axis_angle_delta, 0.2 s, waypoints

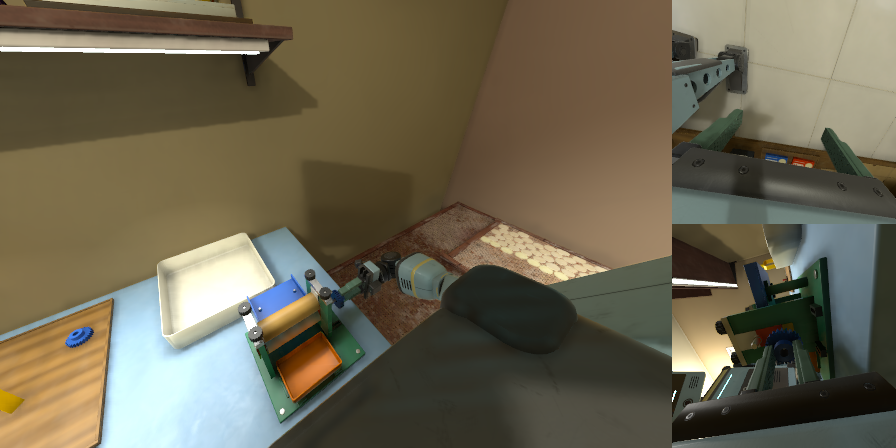R 424 -295 892, -3 100 1, 0 1 -100, 26. L 13 323 417, -1 0 -100, 2 100 0, 110. Base. Camera 101 -49 1446, 67 -46 -59, -57 -82 0

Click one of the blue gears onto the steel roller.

right position: 0.0 0.4 0.0; rotation: -0.75 0.56 -0.35 0.8; gripper: 0.0
left position: 0.1 0.0 0.0
base: 0.0 0.0 0.0
